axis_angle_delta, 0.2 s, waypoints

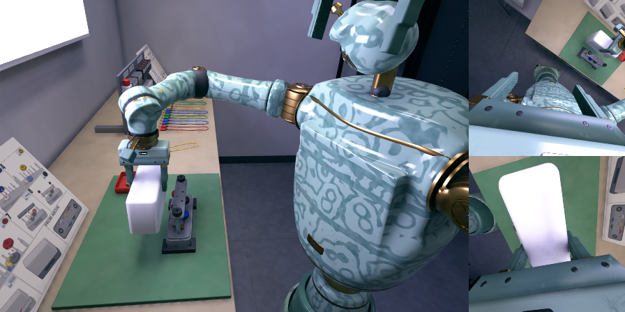R 504 -252 198, 2 0 -100, 94 -34 2, 68. L 298 107 594, 17 0 -99, 0 -100 0, 110. Base. Camera 594 389 631, -40 -78 -48, -90 44 4

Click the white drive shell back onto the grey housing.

right position: -4.9 -1.7 1.1; rotation: 0.04 0.99 -0.10 0.7; gripper: 5.6
left position: 0.0 0.0 0.0; rotation: 0.63 -0.77 0.07 0.1
base: 0.0 0.0 0.0
